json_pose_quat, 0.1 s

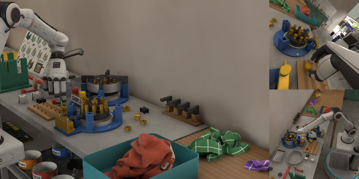R 519 142 868, -3 -3 -100, -64 -76 4, 44, tips 21 34 177, 34 99 178, 9 99 178, -14 57 94, -30 55 84. Base. Camera -455 -1437 1513, 64 70 -31, 74 -68 -1
{"arm": {"position": [0.519, 0.142, 0.868], "rotation": [0.021, 0.939, -0.342, -0.008], "gripper": 0.044, "thumb": [0.021, 0.034, 0.177], "index": [0.034, 0.099, 0.178], "middle": [0.009, 0.099, 0.178], "ring": [-0.014, 0.057, 0.094], "little": [-0.030, 0.055, 0.084]}, "base": [0.000, 0.000, 0.000]}

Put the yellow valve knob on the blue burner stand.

{"arm": {"position": [0.524, 0.140, 0.859], "thumb": [0.022, 0.034, 0.177], "middle": [0.009, 0.100, 0.178], "ring": [-0.014, 0.057, 0.093]}}
